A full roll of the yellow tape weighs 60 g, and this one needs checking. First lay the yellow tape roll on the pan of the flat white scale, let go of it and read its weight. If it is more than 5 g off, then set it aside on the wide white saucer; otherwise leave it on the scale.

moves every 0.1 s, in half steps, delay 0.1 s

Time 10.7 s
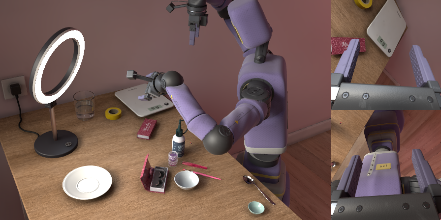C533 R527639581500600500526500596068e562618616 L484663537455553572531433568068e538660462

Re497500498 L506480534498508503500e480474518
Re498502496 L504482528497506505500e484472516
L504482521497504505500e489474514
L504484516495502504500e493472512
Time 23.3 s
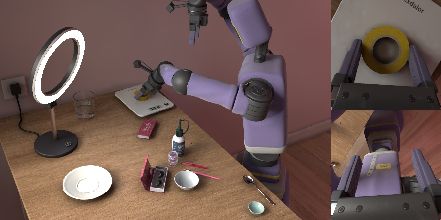C533 R527639581500600500526500596068e563618616 L478709602447579532551500586061e519656534

L504496498
L504488498
L504480498
L502466497e503484499
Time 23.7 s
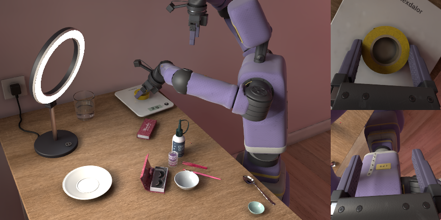C533 R527639581500600500526500596068e563618616 L478707602447579532552500586061e519655534

L502456497e504474500
L504462498e504484498
L504474498e502494501
L502486497
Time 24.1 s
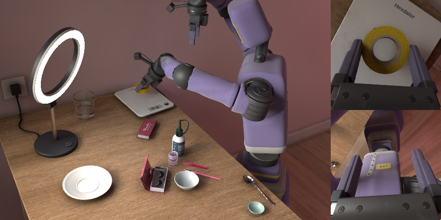C533 R527639581500600500526500596068e563618616 L478699602447579532551500586061e519650534

hold
hold
hold
L500498484
L494496466500498500500
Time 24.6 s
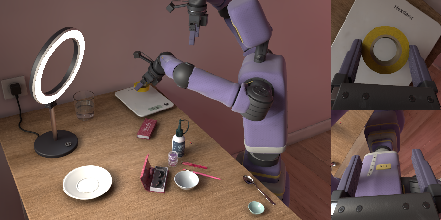C533 R527639581500600500526500596068e563618616 L478699602447579532551500586061e519649534

L488492446500496500500
L482492429500494500500
L478494412500492500500
L475494401500492500500
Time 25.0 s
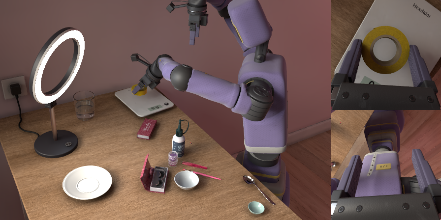C533 R527639581500600500526500596068e563618616 L475698591446579530549500587061e517647524

L472494398500490500500e497490424
L472496398500490500500
L473496400500490500500
L473496400498488499500
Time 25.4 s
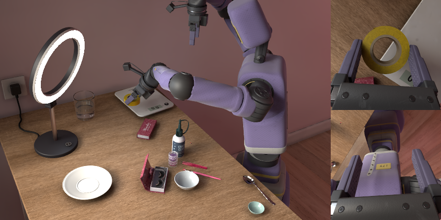C533 R527639581500600500526500596068e563618615 L469697569444578527543500590061e516645505

L474498399498488499500
L473500400500488500500
L473500400499488502500e518506446
L473500400499488502500
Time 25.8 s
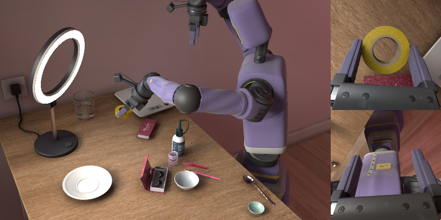C533 R527639581500600500526500596068e563618616 L462697544442579522534499594061e521646486

L475500401500486500500
L475502401498486499500
L473502400497486501500
L473502400499484502500
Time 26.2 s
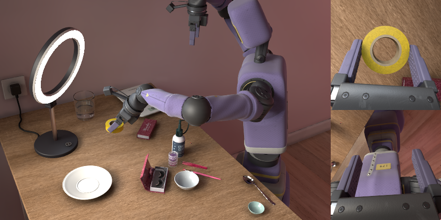C533 R527639581500600500526500596068e563618616 L457697525441579517526499597061e525649477

L474504403500482500500
L476506404500482500500e510506487
L475508401499482502500
L475510401499480502500
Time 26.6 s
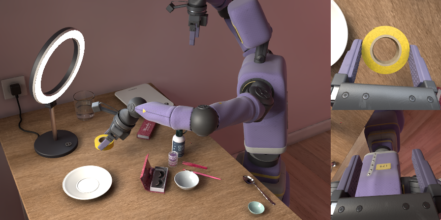C533 R527639581500600500526500596068e563618616 L450699499439579508512499599061e530652470

L476516404499478502500
L476520407499476502500
L481526422500478500500
L485528442500482500500
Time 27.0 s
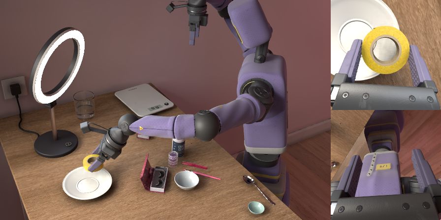C533 R527639581500600500526500596068e563618616 L445704478438579498496499600061e529656470

L493530465497490501500
L498528485497496501500
L501520498
L503512502
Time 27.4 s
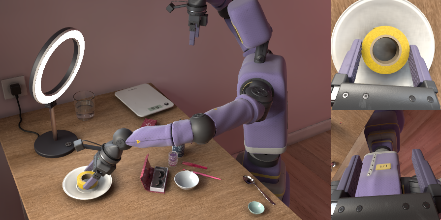C533 R527639581500600500526500596068e563618616 L442710471439579493489500599061e527659472

L505504503
hold
hold
L505498503
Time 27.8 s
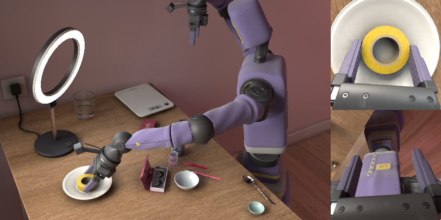C533 R527639581500600500526500596068e563618616 L442712471438579493489500599061e527660473

L505498503500500500510
hold
hold
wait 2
L508488502
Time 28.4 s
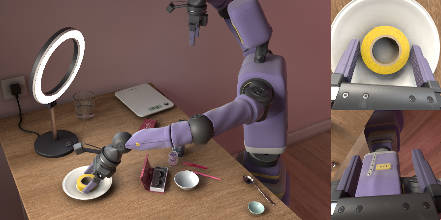C533 R527639581500600500526500596068e563618616 L442712471439579493489500599068e527660473

L511478502
L517462503
L521448503
Re493502496 L527434505e520470482
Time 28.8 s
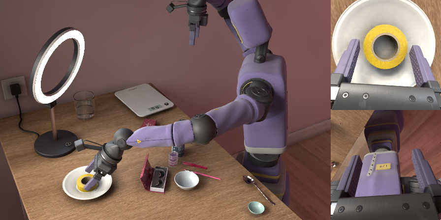C533 R527639581500600500526500596068e563618616 L444706471438579493489500599068e530657469

L534426506
L535430504
L528444503
L521460503
